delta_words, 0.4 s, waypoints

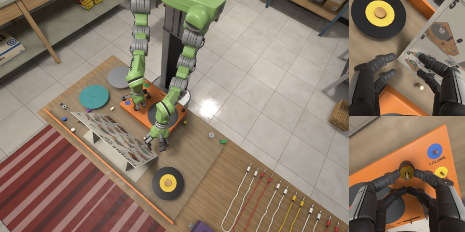R -117 1008 544, 0 100 0, -45 0 89, 21, tips 18 -18 147, 18 19 146, -18 6 142, -18 -6 142. L -7 981 278, -15 87 -47, -99 -17 1, 42, tips 18 29 146, 18 -29 146, -18 -30 147, -18 30 147. Base. Camera 1114, 9 90 43, 100 -10 0

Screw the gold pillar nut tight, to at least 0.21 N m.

R left 1 near 15 cw 55 close 15t500515495i500482493m500492497r500508497 L right 0 open 1t500500500i500500500m500499500r500500500
